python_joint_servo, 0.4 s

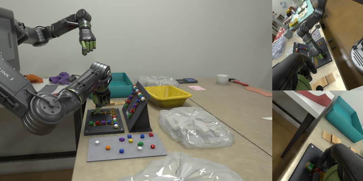R joints 44 9 -58 91 60 -74 -29, 400 97 773, 0 0 -100, -1 100 0, 2, tips 17 33 106, 18 58 108, 7 44 70, -10 41 62, -22 39 56. L joints 32 82 -12 111 121 -89 -51, 342 338 997, 0 0 -100, -17 99 0, 17, tips 17 -25 106, 17 -70 108, 6 -44 74, -10 -40 66, -21 -39 59. Torso joints 361. Base. Camera 420 -847 1098, 15 96 -23, 99 -15 0
right.servo_j([0.772, 0.161, -1.020, 1.595, 1.056, -1.286, -0.502])
right.gripper.move(0.002)
right.move_thumb(0.017, 0.033, 0.106)
right.move_index(0.018, 0.058, 0.108)
right.move_middle(0.007, 0.044, 0.070)
right.move_ring(-0.010, 0.041, 0.062)
right.move_little(-0.022, 0.039, 0.056)
left.servo_j([0.553, 1.439, -0.209, 1.936, 2.109, -1.549, -0.893])
left.gripper.move(0.017)
left.move_thumb(0.017, -0.025, 0.106)
left.move_index(0.017, -0.070, 0.108)
left.move_middle(0.006, -0.044, 0.074)
left.move_ring(-0.010, -0.040, 0.066)
left.move_little(-0.021, -0.039, 0.059)
torso.move(0.361)
base.move(0.000, 0.000, 0.000)

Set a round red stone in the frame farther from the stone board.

right.servo_j([0.772, 0.161, -1.021, 1.592, 1.055, -1.285, -0.503])
right.gripper.move(0.004)
right.move_thumb(0.017, 0.031, 0.107)
right.move_index(0.018, 0.060, 0.108)
right.move_middle(0.006, 0.044, 0.071)
right.move_little(-0.021, 0.039, 0.056)
left.servo_j([0.554, 1.437, -0.210, 1.935, 2.108, -1.551, -0.892])
left.move_middle(0.006, -0.043, 0.074)
